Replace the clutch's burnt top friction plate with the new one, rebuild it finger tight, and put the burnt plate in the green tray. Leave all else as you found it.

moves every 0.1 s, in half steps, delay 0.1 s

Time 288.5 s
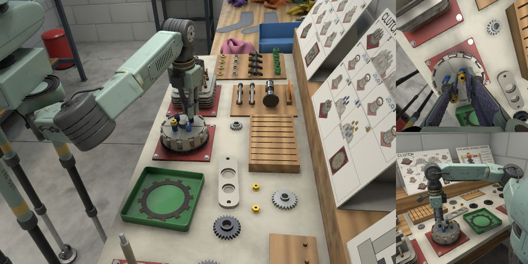C538 R479644463500600500569500427016e432596387

R502500500500616500500e502502500
R502500500500614500500e498496500
R500500500500614500500e500502500
R500500500500616500500e500500500
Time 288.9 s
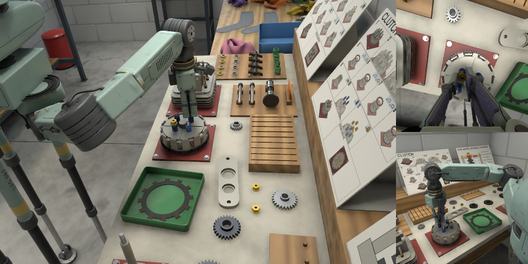C538 R479644463500600500501500400016e432595387

R500500498500618500500e500500500
R500500498500618500500e500500500
R500500498500616500500e498496501
R500500500500614500500e502502500
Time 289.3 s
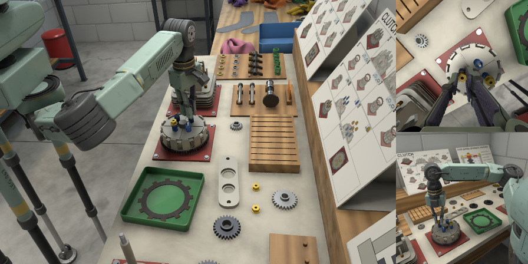C538 R479644463500600500425500434016e432595387

R500500500498616500500e498492501
R500500500498608500500
R498500500500568500500
R498500500500528500500
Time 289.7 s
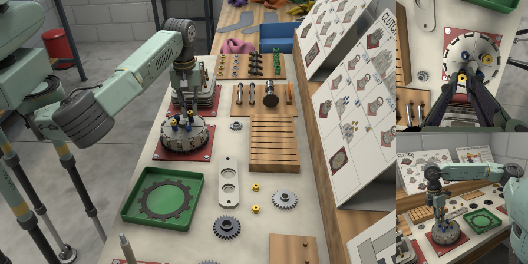C538 R479644463500600500401500510016e431593388

hold
hold
R498500500500452500510
R498500500500406500507e522544493
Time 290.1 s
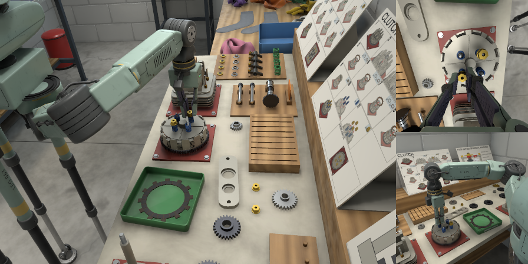C538 R479644463500600500403500523016e430591388

R498500500500388500500
R500500500500388500500
R502500500500388500500e525548500
R500500500500388500500e515530499
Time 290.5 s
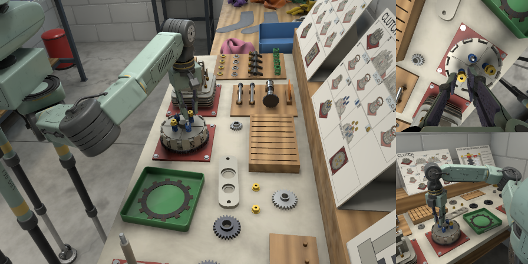C538 R479644463500600500413500451023e434600386

R500502500498388500500e506512500
R500500500498388500500e500498500
R500500500500388500500e500502500
R500500500500390500500e494492499
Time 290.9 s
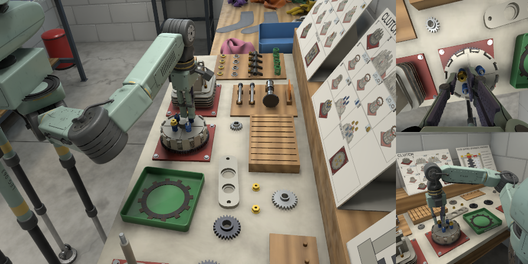C538 R479644463500600499488500401023e437604386

R500500500500390500500e500502498
R500500500500388500500e498496500
R500500500500388500500
R500500500500388500500e498498500
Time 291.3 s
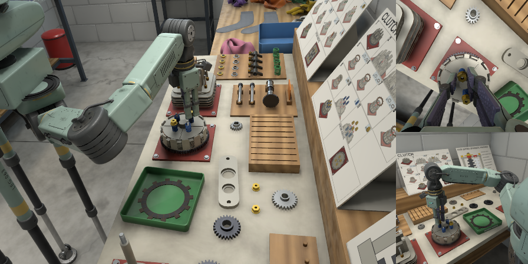C538 R479644463500600500556500417023e436604386

R500500500500390500500e500502500
R500500498500390500500e496494499
R500500500500386500500e504506501
R500500500500388500500e500496502
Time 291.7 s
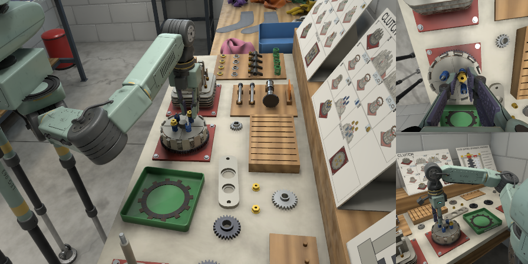C538 R479644463500600500599500484023e436604386

R500500502500388500500e502504500
R500500500500388500500e500496502
R500500500500388500500e501498502
R500500498500388500500e498492501
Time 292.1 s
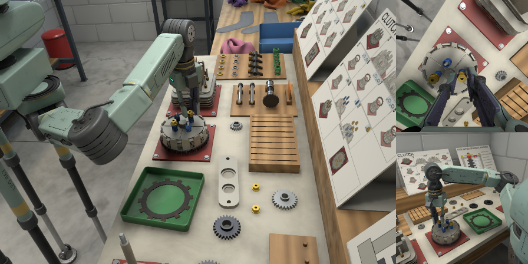C538 R479644463500600500572500570023e436604386

R500500500500388500500e500500500
R500500500500388500500e501498502
R500500502500388500500e503502503
R500500500500396500477e500494502
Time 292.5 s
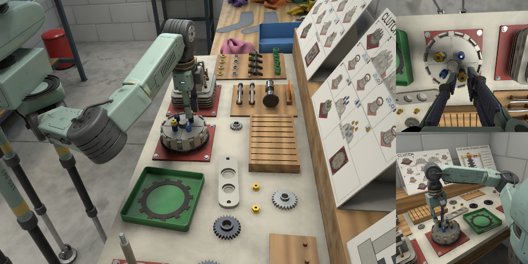C538 R479644463500600500507500600023e436604386

R500500500500436500500
R500500500500476500500
R500500500
hold
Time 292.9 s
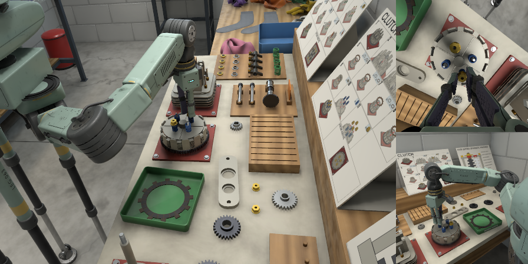C538 R479644463500600500458500591017e436604386

hold
hold
hold
R500500502500508500500
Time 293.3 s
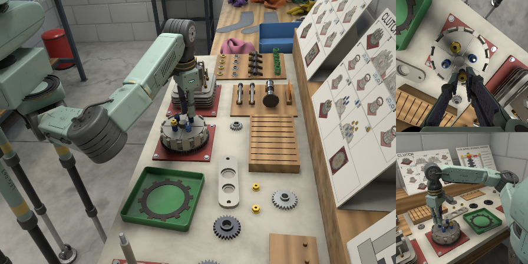C538 R479644463500600500459500591016e436604386

R500500502500550500500
R500500502500594500500e479458503
R500500502500614500500
R500500502500622500500e485472502
